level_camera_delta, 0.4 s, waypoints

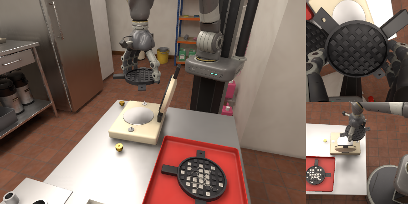R -46 277 711, 0 100 2, -73 -1 68, 143, tips 0 -84 177, 30 77 179, 0 83 178, -30 77 179. Base. Camera 497, 0 51 86, 100 0 0

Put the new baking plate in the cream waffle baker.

R482553430499530502485t500539504i500481503m500476504r500482502 B500500500
